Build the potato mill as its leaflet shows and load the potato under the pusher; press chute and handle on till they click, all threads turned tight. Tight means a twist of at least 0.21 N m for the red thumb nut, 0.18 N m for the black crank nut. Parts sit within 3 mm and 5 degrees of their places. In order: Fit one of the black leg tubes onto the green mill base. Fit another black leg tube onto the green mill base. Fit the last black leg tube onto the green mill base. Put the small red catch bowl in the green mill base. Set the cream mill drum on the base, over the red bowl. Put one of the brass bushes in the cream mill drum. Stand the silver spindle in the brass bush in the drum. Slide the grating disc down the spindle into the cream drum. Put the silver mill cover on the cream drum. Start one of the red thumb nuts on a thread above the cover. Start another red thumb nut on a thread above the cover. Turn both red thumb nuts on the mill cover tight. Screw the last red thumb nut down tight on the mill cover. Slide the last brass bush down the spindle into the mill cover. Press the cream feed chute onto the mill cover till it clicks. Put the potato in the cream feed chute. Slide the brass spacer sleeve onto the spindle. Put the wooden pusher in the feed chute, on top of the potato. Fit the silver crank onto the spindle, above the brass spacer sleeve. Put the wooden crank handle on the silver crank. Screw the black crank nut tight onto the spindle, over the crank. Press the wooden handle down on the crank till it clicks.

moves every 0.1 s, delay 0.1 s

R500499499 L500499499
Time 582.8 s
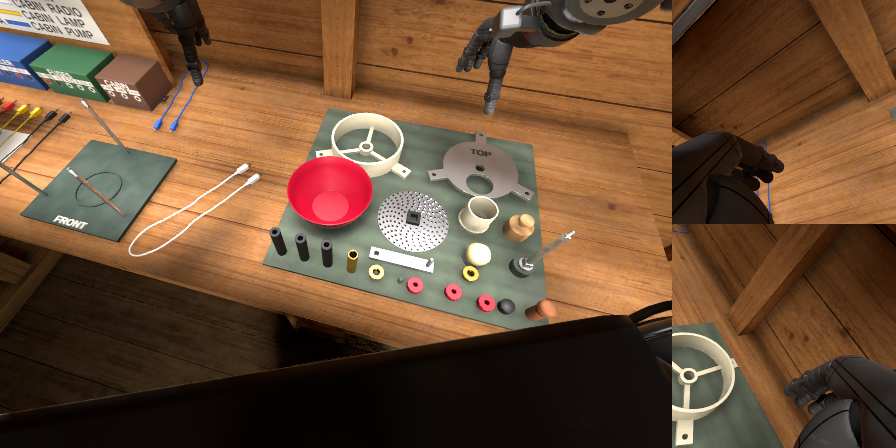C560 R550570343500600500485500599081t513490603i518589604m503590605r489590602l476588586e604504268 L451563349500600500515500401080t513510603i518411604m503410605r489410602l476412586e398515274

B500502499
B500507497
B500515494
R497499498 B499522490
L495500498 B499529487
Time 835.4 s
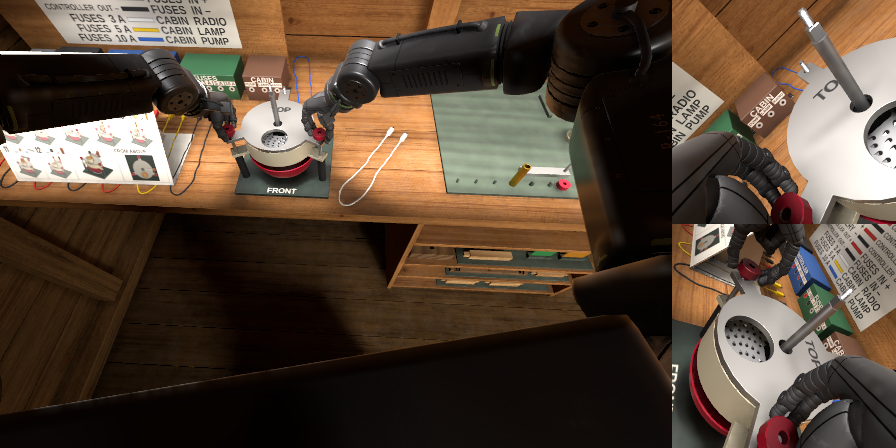C560 R490617368502600500417502556030t512518605i520561606m505560605r491535552l482533547e567549316 L439617371500600499508499400029t514482604i520439605m505440605r492466551l482467546e405543290

R501498500500441502500l500500501 L501498500501438501500l500500503
R501499499500438502500t501502500i500497500r500499503l501500502 L501499500501436501500r500500504e549506524
R499499497500450503500t500506500i500493500m500496501 L501499498500449501500i500504500m500504500r500500503
R499500496500469502500i500498500r500499502 L500499498500468501500
R499499497500500501500t500505500i500499499m500495500 L500499498500500501500i500504500m500504500
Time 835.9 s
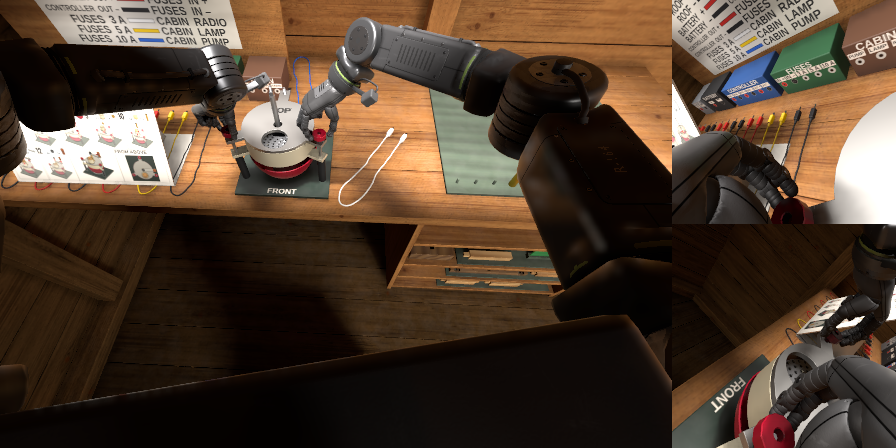C561 R490617369500600500402500481025t512521605i520559606m505559606r492534555l482533550e555562316 L439617372500600500578500437028t513483604i520441605m505442605r492466555l482467550e419544297

R500499498500530499500t500500499m500494499e526490498 L500499498500530501500i500504500m500504500
R501499498500550499500t501506499i499494499m500497499 L501498497500551501500i500504500m500504500
R500499497500559500500t502512497i499491499m500495498r500500498l500500499e534465497 L500499497500560500500i500504500m500499500e461496480
R500499497501559502500t502517495i499489498m500493497l500500498 L500499497500561500500t499500500i500505500
R500499497501555503500t503517495r500500497 L501499498500558500500t500495499i499502499m500503499
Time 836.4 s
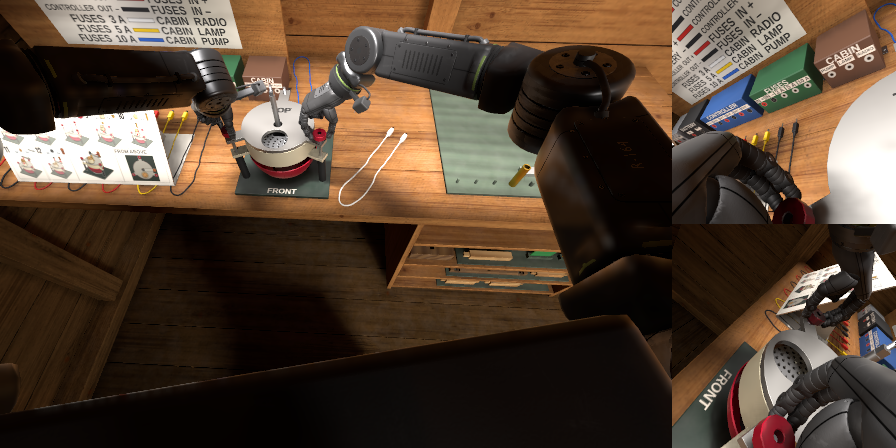C561 R490617369502600500402502522023t512521605i520557606m505556606r492534555l482533550e565556316 L439617372499600500547500412025t513483604i520445605m505445606r492466556l482467550e410543293

R501499496500551502500l501500498e490462500 L501499498500555499500t500489498i499505498m500507498r500500498l501500498
R500499497500550502500r500500498l501500498e490485501 L500499498500553499500t501484496i498508497m500509497
R499498497500551501500r500500498 L500499499501553499500t501486497r500500497
R499498498501554501500 L500498499501555499500t501487497i499509498l501500498
R499498499502558500500t505516496r500500498l500500498 L500498499501560499500r500500498
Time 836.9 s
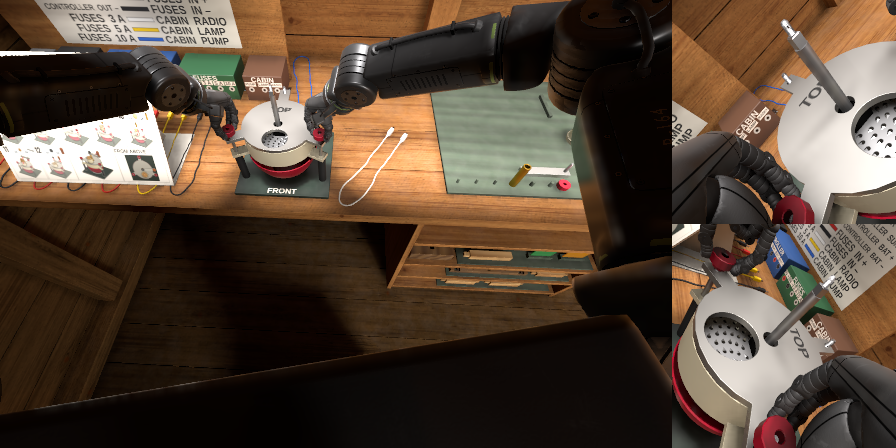C561 R491617368500600498445502583022t510522604i521557606m506556605r492534552l483533546e565543315 L439617371499600498469498405022t513480604i520445605m505445605r492466554l482467548e401546287

R499498499502560500500e461503504 L499499499500561498500r500500498l500500498
R499498499501558499500e453501503 L499499499500560498500r500500498l500500498
R499498499501552499500t505517496r500501498l500501498 L500499498500554497500
R499498499501536499500 L501499497500538497500t497487497r500500498l500500498
R499498499501520499500 L501499497
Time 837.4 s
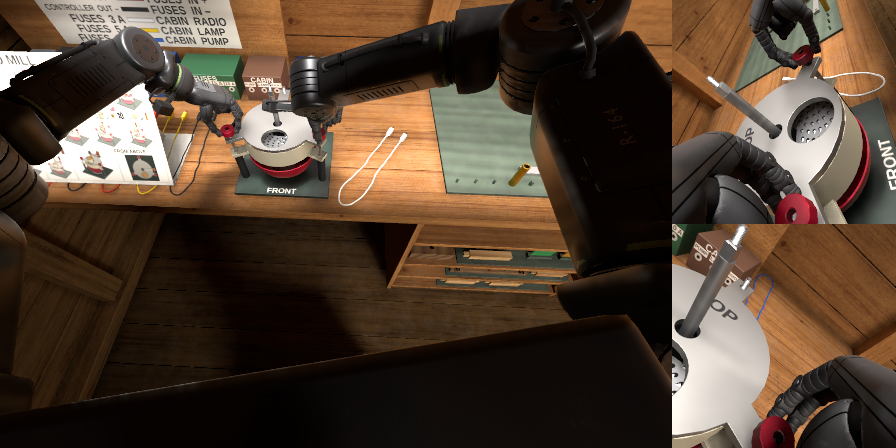C560 R490617369499600499523501597022t511521605i521556606m506555605r492534549l482533544e550544317 L439617372498600499409498460021t515479604i521444606m505446605r492466551l482467545e409561293

hold
Rt506517495r500501499l500501500 Lt498488497i498510497m500506498r500499498l500499499
hold
hold
R499499500500501500500t503509498i499495499m500497499 L500499497501501500500t499494499i499505499m500503499
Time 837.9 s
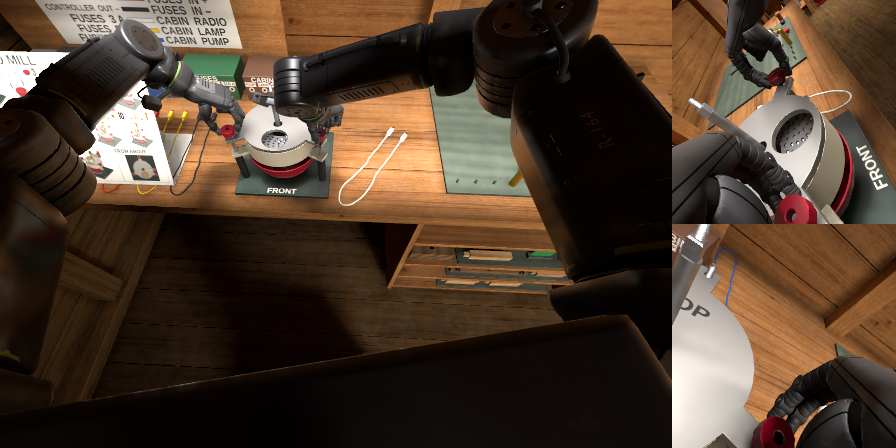C560 R490617368500600500540500592022t512521605i521556606m506555605r492536548l482535543e546545317 L439617372500600500403500476021t514479604i520444606m505446605r492466548l482466543e417562296

R499499500500499500500t499500500i500499500m500500501r500499500l500499500 L500499498501499500500t500499500i501500500m500500499r500501501l500501500
R499499500500485500500t500499500i500501500m500501500e509497500 L499499498500486501500t500501500i500499500m500499500
R499499499500469500500t500499500i500502500m500502500 L499499498500469501500t500502500i500498500m500499500
R500499499500455500500t501499500i500503500m500503499 L500499497500455500500t500502500i499498500m500498500e453486476
R501499498500446500500t501498500i500504500m500503500 L501499497501445499500t500503500i500498500m500497500
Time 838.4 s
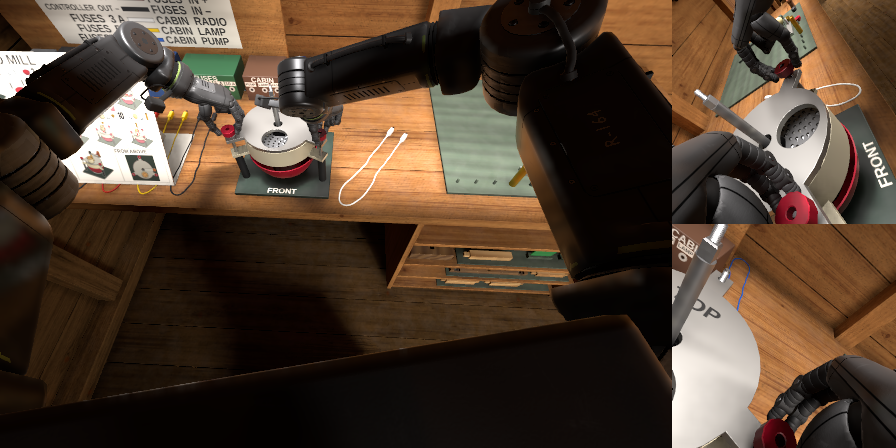C561 R490617369500600500520500598026t511519605i521558606m506557606r492535548l482534543e552543317 L439617372498600499410498457026t514481604i521441606m505444605r492467549l482467543e406560291

R501499498501443501500t500497500m500503500e536497497 L502499496501442498500t500501500
R502499498501444501500t500498500 L503499497502443498500t500499500i500500499
R502499499500446501500t501500500m500501500r500500503l500500501 L503498497502445498500t500499500l500500501
R502498500500447501500t501501500r500499503l501499504 L502498497502447499500t499499500i499499500m500498500r500500502e509473505
R501498501501448502500t501502500i499499500r499501504l500500504 L502498498501447499500r500499504l500500503
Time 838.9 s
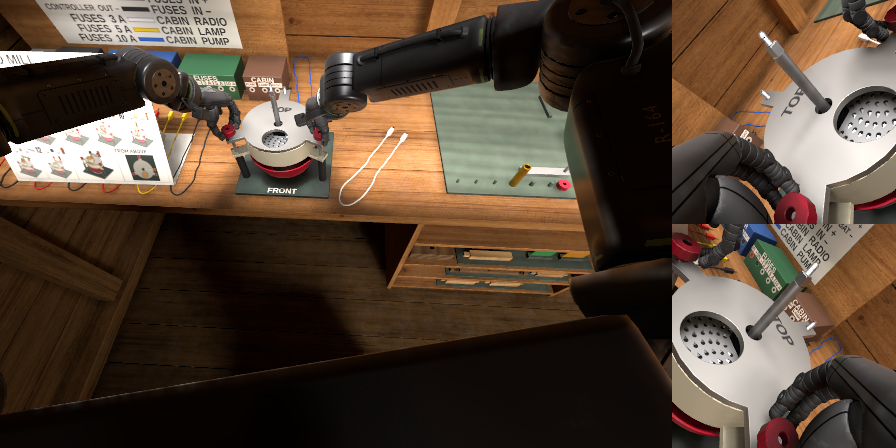C560 R490617368501600499445502583032t512517605i521561606m506560605r492534549l482534544e564542316 L439617372499600499469499405028t514482604i521440605m505442605r492467549l482467544e401545287

R500497501501446502500r500500504l500499503 L501498499501444500500
R500498501501442502500e503554500 L501498500501440500500r500500503e530497519
R501499500500439502500r500499503l500500501 L501498500502437501500i500501499r500501502l501500501
R501500499500438502500t500502500i500497500m500498500l501500503 L501499500501437501500t500499500i500503499m500501500r499500503l501500504e546502524
R500500497500450503500i500494500m500495500r500500502 L501499499501450501500t500498500i500506500m500505500
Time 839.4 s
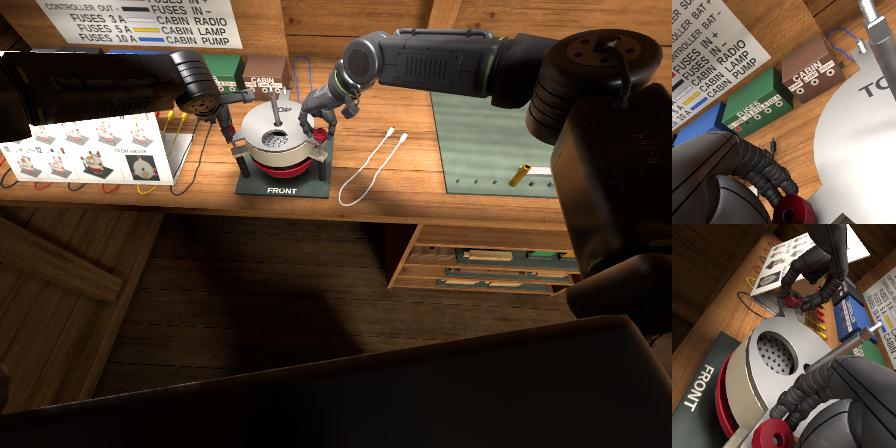C560 R490617369502600500402502518029t512518605i520560606m506561605r492534554l482533548e563559316 L439617372500600499549499413030t512482604i520440605m505440605r492467554l482467547e412543294

R499499496500469503500i500498500m500495500 L501499498500469501500t500499500i500504500
R500499497500500501500m500494500 L500499497500500501500i500505500m500505500
R501499497500529499500t500505499i500495499m500499499 L501499497500529501500i500506500m500505500e483496492
R501499498500549499500t501511497i500493498m500497498r500500498l500500498e535479496 L501499497500549500500m501500500
R501499497501557500500t502516496i499490498m499494497 L501499497499558500500t500496499i500501499m500501499
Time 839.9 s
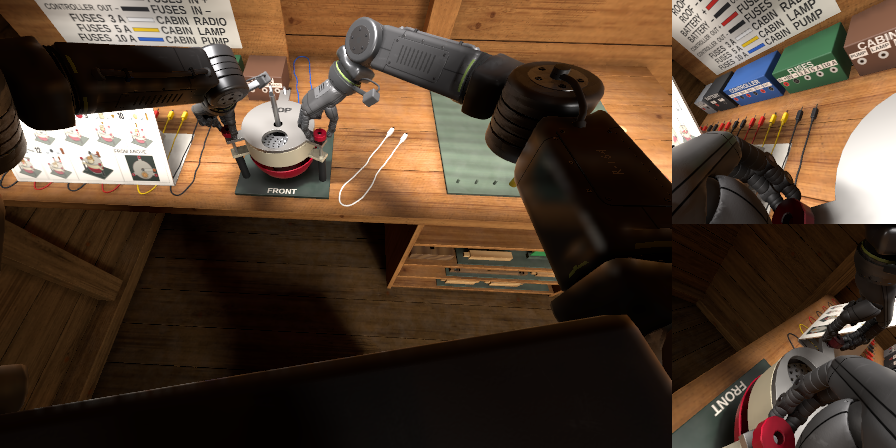C561 R490617369501600500400501503024t512521605i520558606m506557606r492534556l482533550e564559316 L439617372500600500561500421024t513482605i520446606m505445606r491466556l482467550e412542293

R500498497501558502500i499491497r500500497 L501499498499559500500t500490498i499503498m500504498r500500499l500500499e470501483
R500498497501556502500i498490497m500493497l501500498e503462499 L500499498500558500500t500486497i499507497m500508497r500500497l500500498
R500498497500554502500t503514496m500494498r500500498 L500499498501557499500t500485497i498509498m500509497
R500498497500553502500r500500498l501500498 L500499499501555499500t500486497i499509498l501500498
R500498498501553501500t504514496r500500498l500500498 L500498499501554499500t500487497r500500498l501500498
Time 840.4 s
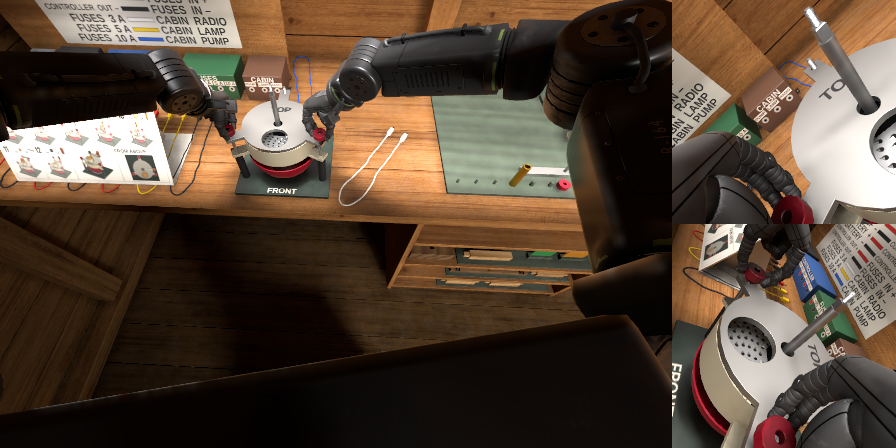C561 R491617368501600499428501569021t511523604i520557605m505555604r492534553l483533547e567547315 L440617371499600498490498401022t513479604i520445605m506444605r491466553l482467549e403543288

R499498498502555500500 L499498499501556499500r500500498
R499498499501558500500r500500498l500500498 L499498499501560498500r500500498l500500498
R499498499501558500500e457500504 L499499499500560498500
R499498499501556500500r500500498 L499499499500558497500t498486496r500500498l500500498
R499498499501545499500t502508498i499495499m500498499r500500499e456498501 L500499498500547497500t498493499i499504499m500504499r500500499l500500499
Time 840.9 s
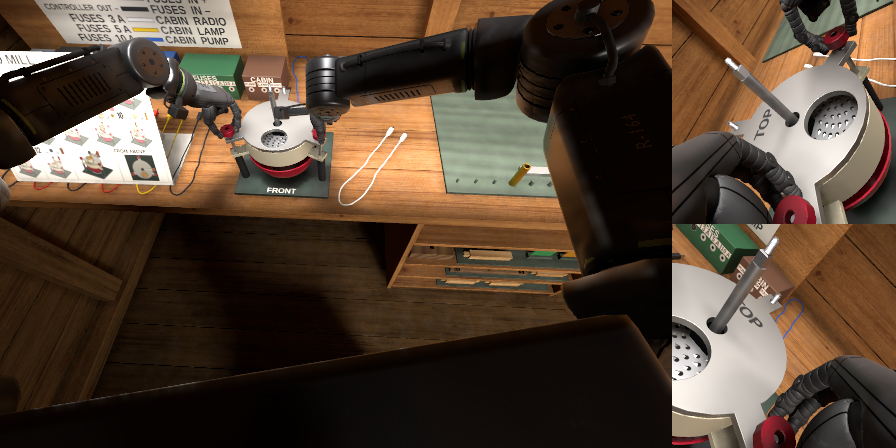C560 R490617369499600499500501600021t511522604i520556605m505555605r492534550l483533545e557546317 L439617372497600499421497439022t515480605i521445606m506445605r491466551l482467546e403558289

R499498499501529499500t500501500i500501500m500501500r500500501l500500501 L500499498501530497500t499500500i500501500m499500500r500500501l500500501
R499498499500506499500t500499500i500502500 L500499498501506498500t498502500i499500500m500499500
R500498499500482499500i500503500m500502500 L500499498500482500500t498502500i500499500m500499500
R500499499500463499500t502499500i500503500m500503500e527494499 L500499497500463500500t499502500m500498500
R500499498500451500500 L500499497501450500500t500503500i500499500m500497500e455483476
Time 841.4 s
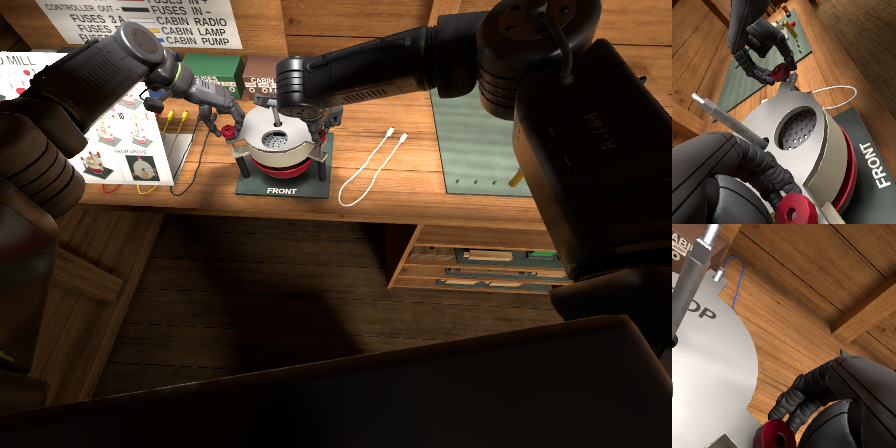C561 R490617369500600500526500596026t510519604i520559605m505557605r492534550l482533545e551545317 L439617372498600499407498463026t515482605i521442606m506443606r492466551l482467546e409561292

R501499498500444500500 L501499497501442499500t500501500i499499499m500497499
R501499498500443501500 L502499497502442498500
R502499499500444501500e529501496 L503499497502444497500m500499500
R502499499501446501500 L503498497502446498500e505470503
R502499500501447501500 L502498498501447498500t499499500i500498500r500500502l500500501
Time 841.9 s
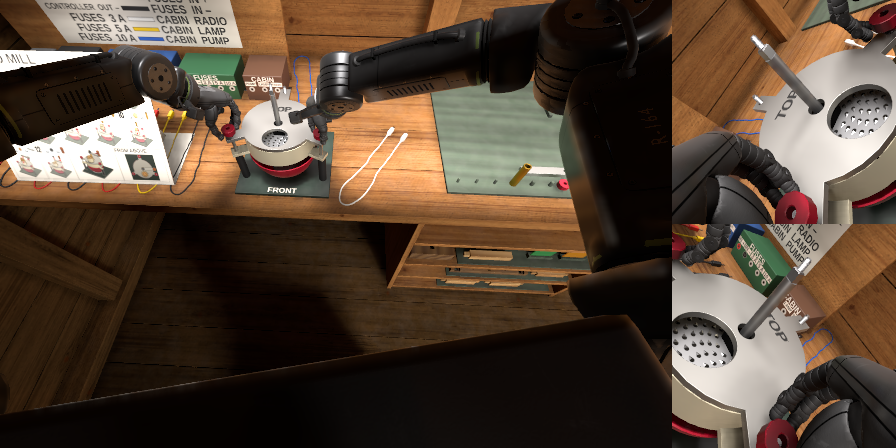C560 R490617368501600499458501591028t512519604i520560605m505559605r492534550l482533545e563543316 L439617372498600499454498411030t515483605i521441605m505440605r492466552l482467546e400550287

R501499500501448502500 L501498499501446499500t498499500i500499500
R500498500501447502500 L500498500501444500500l500500502
R500498500500444502500 L501498500502442501500t499499500r500500502e531499519
R501499499500441502500r500500502l500500501 L501498500501440501500
R500499498500442502500t501504500i500497500m501498500r499500505l500500505 L501499499501441501500t500496500i499503500m500504500r500500502l501500502e545502523
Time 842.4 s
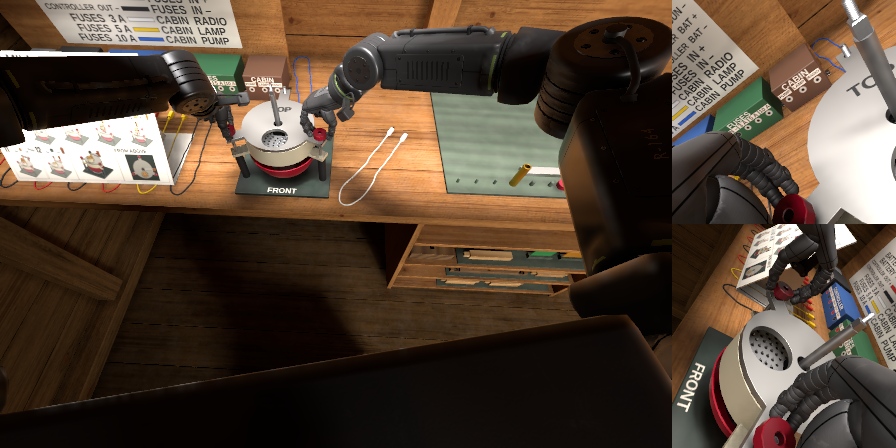C560 R490617369502600500407502537028t512519604i520560605m505559605r492534550l482533545e567553316 L439617372500600499530499405030t513482605i521440605m505440606r492466554l482467548e406544291

R499500497500456503500t501506500i500495500m501496500 L501499499500456501500t500494500i499505500m500506500
R499499497500478502500i500499500m500501500 L501499498500478501500t500499500i500505500m500506500
R500499497500509501500t500502500i499498500m500499500r500500501 L500498498500509501500i500505500m500501500
R500499498500536499500t500508498i499496499m500497499r500500499l500500499e527485498 L500499497500535500500i500505500m500501499e477496490
R500499498500552499500t501514496i499493498m500494498r500500497l500500498 L500499497500552500500t501494499i500502500m500504499
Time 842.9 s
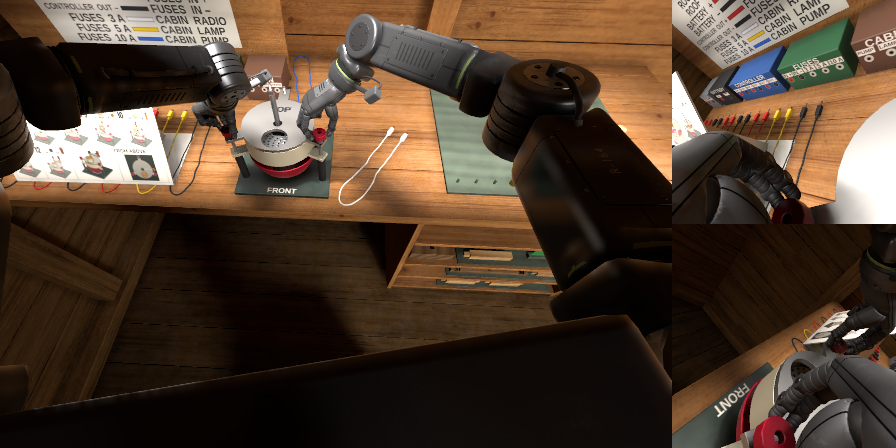C561 R490617369500600500401500488025t512521605i520559606m505559605r491534555l482533550e559561316 L439617372500600500572500430025t512482605i520444606m506443606r492466556l482467550e416544296

R500499498500558501500t502516496i499492498m500493498l501500498 L500499497499559500500t500487498i499503499m500506498r500500498l500500499
R500499498501557502500t502515496l501500498e506452499 L500499498500559500500t500483496i499506498m499509497l500500498e471502483
R500499497501554502500t502514496r500500498l501500498e495459500 L500499498500556499500t499484495i499508497r500500497
R500499497500552502500m499494498r500500498 L499499499500554499500m500510496l501500498
R499499498500552502500r500500498l500500498 L499499499501553499500t498486496m500510496r500500498l501500498
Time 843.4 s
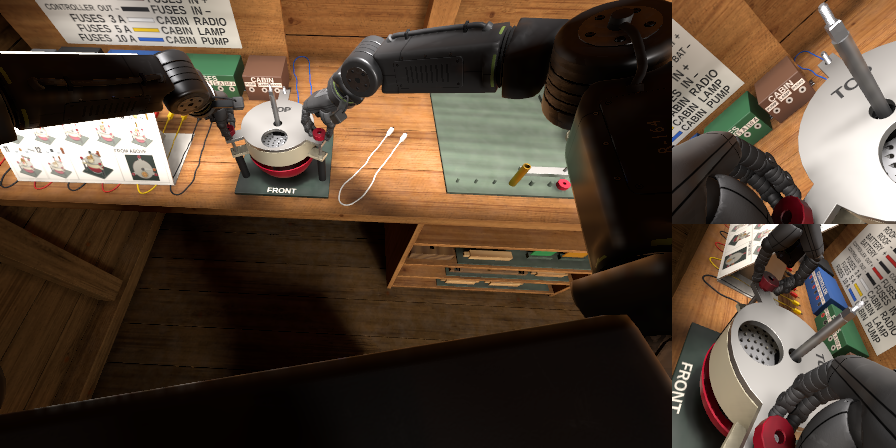C560 R490617369501600500421501561023t512522604i520558605m506557605r491534552l483533547e566546316 L440617372499600499502499400021t514478605i520445606m505444606r492466554l482467548e403543289

R499498499500553501500 L499499500501554499500r500500498
R499498499501556500500r500500498l500500498 L499498499501557499500r500500498l500500498
R499498500501559500500 L499498500501560498500
R500499500501558500500e458507504 L499499500500560498500t497484496m500508497r500500498l500500498
R500499500500556500500r500501498l500501499e453504502 L499499500500557497500
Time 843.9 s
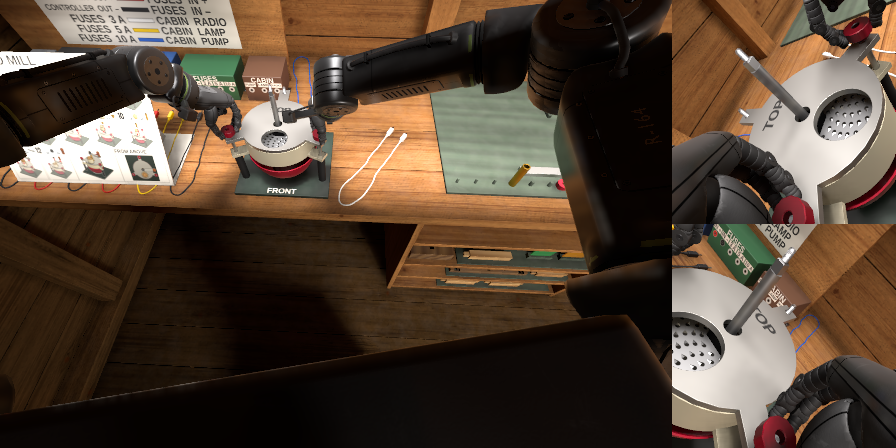C560 R490617369499600499494500600023t511522604i520558605m505557605r492533549l482533545e555544317 L439617372497600499424497435021t515479605i521445605m505445605r492466551l482467546e404559290

R500498499500542499500 L500499499500543497500
R500498499500525499500 L500499499501525497500t494486496r500499498l500499499
hold
hold
L500499499500501500500t493486496r500499499l500499499
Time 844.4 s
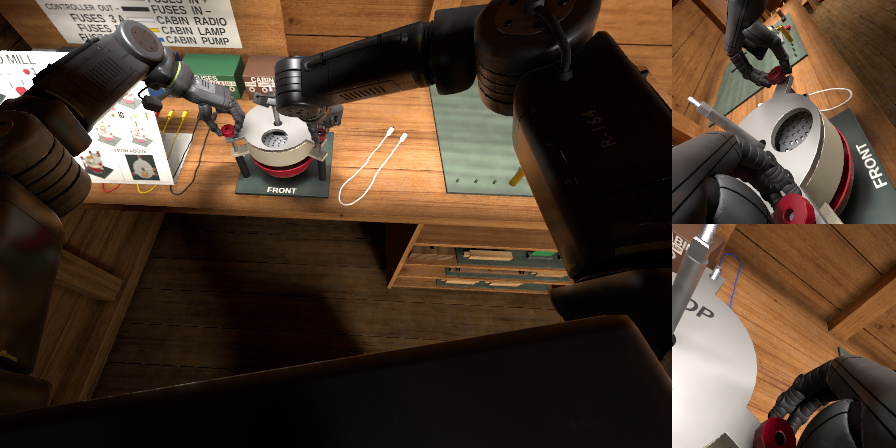C560 R490617369499600500538500592023t511522604i520558605m505557605r492534548l482534544e546544318 L439617372500600500403500476021t515478605i521444605m506444606r492466548l482466544e416562296

Rt504515495r500501499l500501499
hold
hold
Lt492486495r499499499
hold
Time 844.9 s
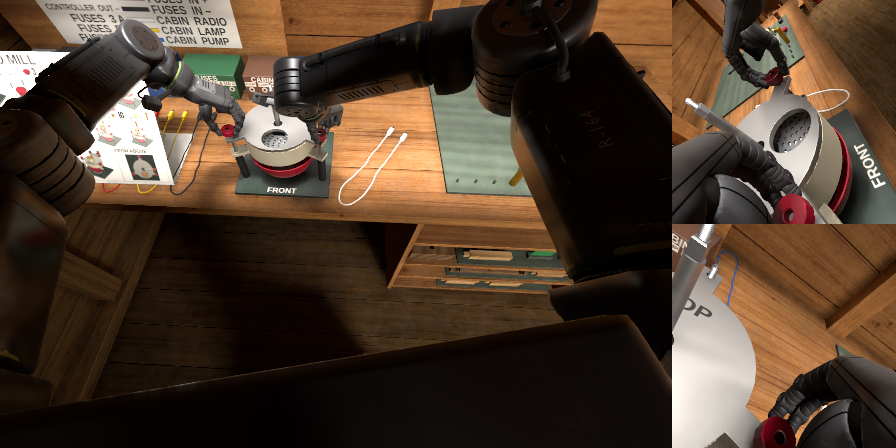C560 R490617369500600500539500592023t512522604i520558605m505557605r492535547l482535543e546544318 L439617372499600500403499477021t515478605i521444605m506444606r492465547l482465543e417562296

R500498501
L500498499
hold
hold
hold
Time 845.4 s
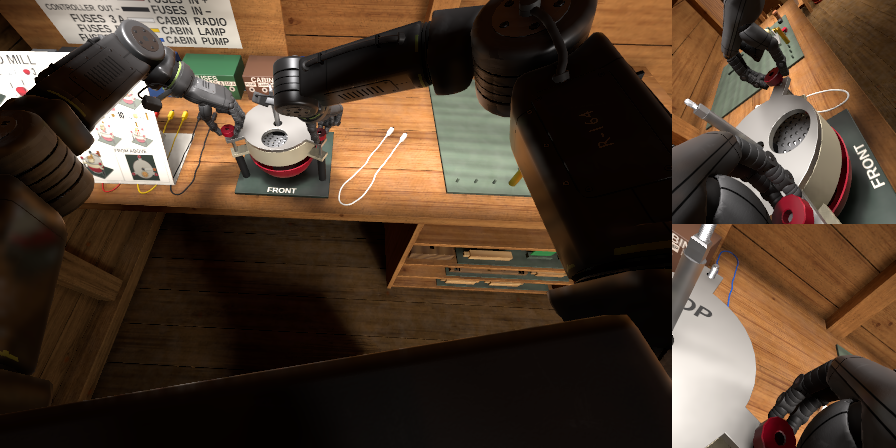C560 R490617369500600500539500592023t512522604i520558605m505557605r492535547l482535543e546544318 L439617372499600500403499477021t512479604i521445605m506444606r491464547l482465543e416562296

R500498501500502500500t503514497i499495499m500495499r500501500 L500499500500501499500t495487496i498507498m500508497
R500498501500500500500t501506499i500498499m500498499 L500499500500499499500t498494499i499503499m500504499
R500498500500487500500t500499500i500501500m500501500r500499500 L500499501500485500500t500501500i500499500m499500500
R500498500500471500500r500499500e522494500 L500499500500469500500m500499500
R500499500500456500500t501499499i500502500m500502500 L500499499501455500500t499501500i500499500m500498500
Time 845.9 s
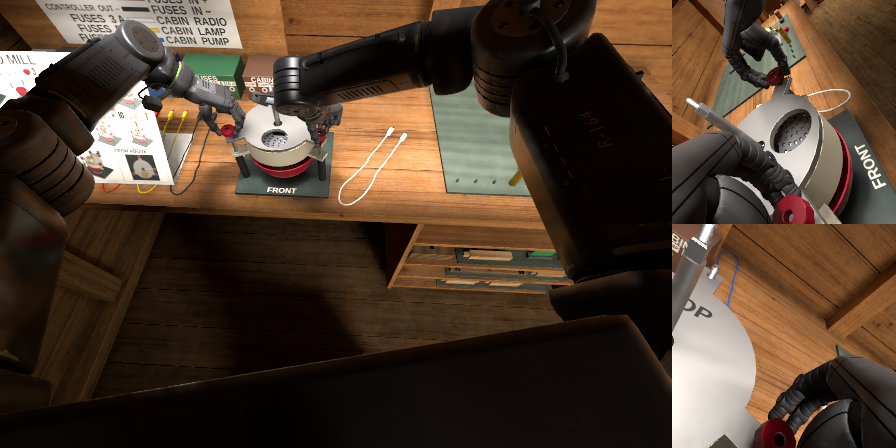C560 R490617369500600500532500595026t511519604i520558605m505557605r492535547l482535543e548543318 L439617372499600499405499469024t514480605i521443605m506443606r491464547l482465543e411561294

R501499499500446500500i500502500e538494498 L500498497501446499500t499502500i500499500m500498500e457477476
R502499498500442501500 L502498496502442498500i500499500m500497500
R503499497500443501500t499502500 L503498496502442498500
R503499498500445501500t499502500e525501497 L504498496502444498500e500466499
R502499499501447501500t499501500r500500501l500500501 L503498498501446498500i499499500m500499500r500501502l500501502e508478505
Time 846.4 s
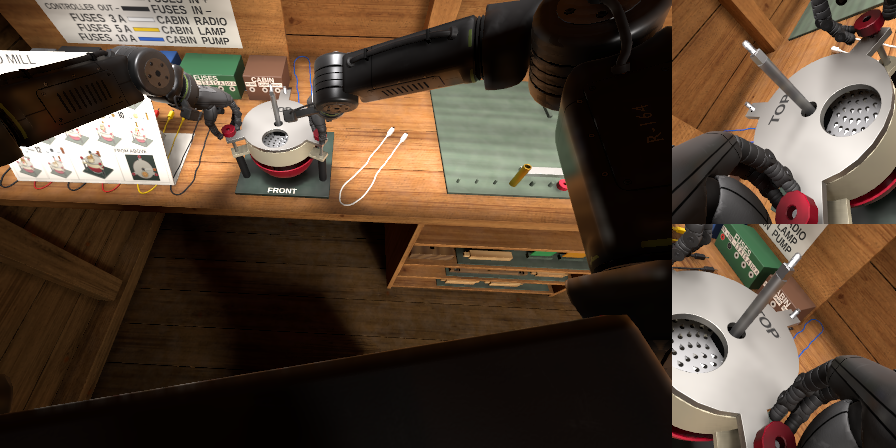C560 R490617369501600499459501591028t512518604i520560605m505559605r492535547l482535543e563542316 L439617372498600499454498411029t513482605i521441606m506440606r491464547l482465543e400548287

R500499500501448502500t500500501m500501500l500499503 L501498499501447498500t500499500r500502505l501502503
R499498500501447502500r500499505 L500499500502445499500r500500504l500501504
R500499500501443502500r500499504l501498504e504555500 L501499500502441500500r500500503e529497518
R501499499500439502500t501500500l500500503 L501498500501438501500l500500501
R502500499499437502500r500500502 L501498500501436501500r500500502l500500501e546502525
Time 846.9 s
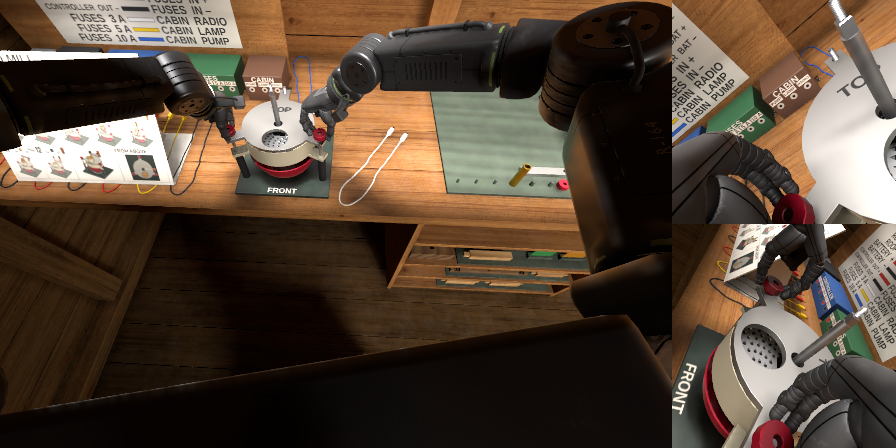C560 R490617369502600500407502536029t512518605i520560605m505560605r492534551l482533547e566556316 L439617372501600499531499405029t513482605i520440606m506439606r491465552l481467547e407545292

R501500498499446503500t500502499i500495500m501496500r500500504l500500503 L500499499500445501500t500494500i500506500m500506500r500501504l501501503
R499500497500465503500t500501500i500495500 L500499498500464501500
R499500496500493502500i499500500m500496500l501499502 L500499497500493501500t501499500i499507500m499506500e509501504
R500499497500524500500i500502500m500495500 L500499498500524501500i499507499m499502499
R501499498500546499500t500503500i500497500m500499500e536482497 L501500498499546501500t502494499i499503499m500503499e471493485
